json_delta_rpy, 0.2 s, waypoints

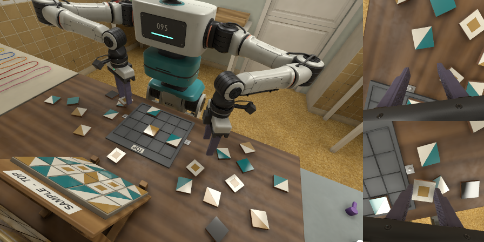R 330 -84 62, 0 -1 -100, -35 -94 1, 47. L 388 333 56, 0 -1 -100, 88 47 0, 62. Base. Camera 792 361 555, -66 -24 -71, -42 90 9

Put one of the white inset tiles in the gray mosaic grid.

{"right": {"position": {"x": 8.9, "y": 52.8, "z": -0.9}, "rotation": {"roll": 0.7, "pitch": -0.2, "yaw": 7.5}, "grip": 0.29}, "left": {"position": {"x": -4.0, "y": 51.9, "z": -1.2}, "rotation": {"roll": 0.3, "pitch": -0.1, "yaw": 5.8}}, "base": {"forward": -0.1, "left": 0.0, "turn_left": 0.0}}
